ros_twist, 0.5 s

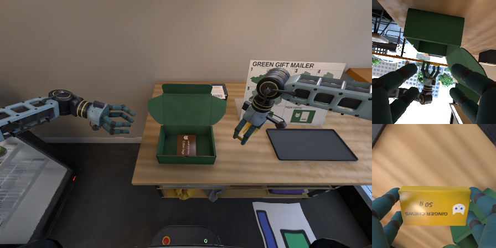R 467 -242 929, 0 -1 -100, -66 75 -1, 84, tips 19 -49 131, 19 51 132, -19 51 131, -19 -50 132. L 484 220 964, -6 -91 -40, 99 0 -16, 44, tips 19 30 131, 19 -30 131, -19 -30 131, -19 30 131. Base. Head 0 50. Camera 131 0 1378, 64 0 -77, 0 -100 0

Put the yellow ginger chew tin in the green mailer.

right_twist: {linear: {x: -0.005, y: 0.278, z: 0.007}, angular: {x: -0.01, y: -0.01, z: -0.97}}
right_gripper: {position: 0.070}
right_thumb: {thumb_x: 0.000, thumb_y: 0.000, thumb_z: 0.000}
right_index: {index_x: 0.000, index_y: 0.000, index_z: 0.000}
right_middle: {middle_x: 0.000, middle_y: 0.000, middle_z: 0.000}
right_ring: {ring_x: 0.000, ring_y: 0.000, ring_z: 0.000}
left_twist: {linear: {x: 0.000, y: 0.001, z: 0.000}, angular: {x: 0.00, y: 0.00, z: 0.00}}
left_gripper: {position: 0.044}
left_thumb: {thumb_x: 0.000, thumb_y: 0.000, thumb_z: 0.000}
left_index: {index_x: 0.000, index_y: 0.000, index_z: 0.000}
left_middle: {middle_x: 0.000, middle_y: 0.000, middle_z: 0.000}
left_ring: {ring_x: 0.000, ring_y: 0.000, ring_z: 0.000}
cmd_vel: {linear: {x: 0.000, y: 0.000}, angular: {z: 0.000}}
head: {pan: 0.00, tilt: 0.00}
